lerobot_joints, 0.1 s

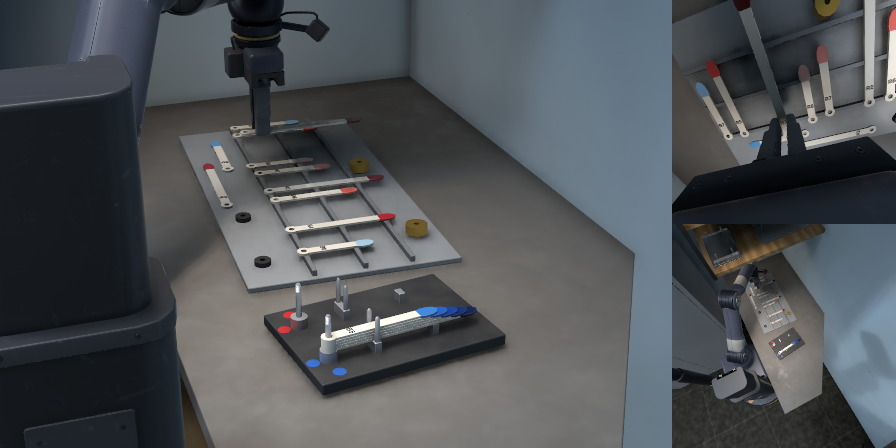R joints 37 42 56 0 82 54, 502 -327 842, 1 0 -100, -100 2 -1, 11. Torso joints 293. Base. Camera -954 25 1402, 86 -27 -43, -31 -95 -1
{"j1.pos": 36.6, "j2.pos": 41.5, "j3.pos": 56.1, "j4.pos": 0.1, "j5.pos": 82.1, "j6.pos": 54.5, "grip.pos": 10, "t1.pos": 292.8, "forward.pos": 0.0, "left.pos": 0.0, "turn_left.pos": 0.0}

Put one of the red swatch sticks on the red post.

{"j1.pos": 39.3, "j2.pos": 34.6, "j3.pos": 66.2, "j4.pos": -0.1, "j5.pos": 79.4, "j6.pos": 51.1, "grip.pos": 0, "t1.pos": 292.8, "forward.pos": 0.1, "left.pos": 0.0, "turn_left.pos": 0.0}
